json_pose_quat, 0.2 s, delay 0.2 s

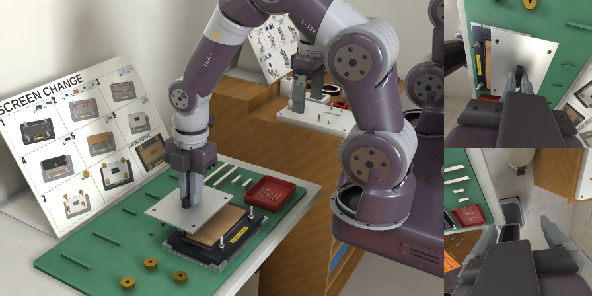R 345 -188 177, 0 0 -100, 0 -100 0, 94. L 409 220 97, 1 1 -100, 100 1 1, 13. Base. Camera -127 947 682, 47 -75 -47, -84 -54 1
{"right": {"position": [0.345, -0.188, 0.177], "rotation": [0.001, 1.000, 0.000, -0.001], "gripper": 0.094}, "left": {"position": [0.409, 0.220, 0.097], "rotation": [0.001, -0.705, -0.710, -0.005], "gripper": 0.013}, "base": [0.000, 0.000, 0.000]}

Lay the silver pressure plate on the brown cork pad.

{"right": {"position": [0.345, -0.187, 0.176]}, "left": {"position": [0.392, 0.199, 0.094], "rotation": [0.001, -0.704, -0.710, -0.001], "gripper": 0.007}}
